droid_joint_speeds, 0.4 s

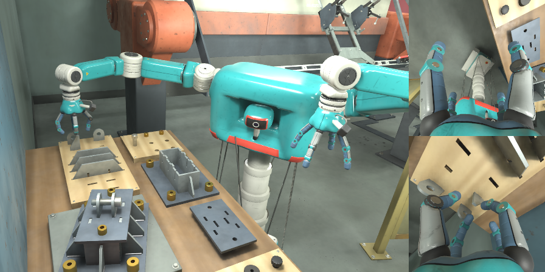R joints 67 83 -61 68 -84 91 -146, 483 -580 84, 0 0 -100, 84 -54 0, 76, tips 0 -45 123, 19 0 123, 0 45 123, -18 0 123. L joints 109 76 -80 105 -64 97 40, 419 287 242, 0 0 -100, 98 -22 0, 126, tips 0 73 123, 73 0 123, 0 -73 123, -73 0 123. Torso joints 402. Base. Camera 1209 378 616, -79 -43 -43, -51 86 7

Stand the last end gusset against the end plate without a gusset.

[-0.08, -0.03, -0.01, 0.00, -0.01, -0.09, 0.00, 0.40, 0.000, 0.000, 0.000, 0.000, 0.000, 0.000, 0.000, 0.000, 0.000, 0.000, 0.000, 0.000, 0.00, 0.00, 0.00, 0.00, 0.00, 0.00, 0.00, 0.00, 0.000, 0.000, 0.000, 0.000, 0.000, 0.000, 0.000, 0.000, 0.000, 0.000, 0.000, 0.000, 0.000, 0.000, 0.000, 0.000]
